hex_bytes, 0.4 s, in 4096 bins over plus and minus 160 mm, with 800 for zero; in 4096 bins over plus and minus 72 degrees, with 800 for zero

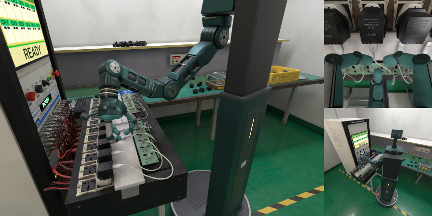R -158 359 543, 17 98 5, 21 -9 97, 23, tips 0 -20 136, 17 10 137, -17 10 136. Base. Camera 540, -1 41 91, 100 2 0

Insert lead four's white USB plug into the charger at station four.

813A8C7FE8758CE7F2D7E800800800800800800800800800800800800
